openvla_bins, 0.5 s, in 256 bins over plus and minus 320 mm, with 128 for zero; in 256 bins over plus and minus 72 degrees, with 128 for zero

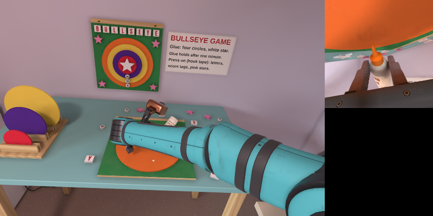R -2 113 831, 56 16 81, -71 -42 57, 36. Camera 600, 8 -85 -52

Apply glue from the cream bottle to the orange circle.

126 136 132 128 128 127 60
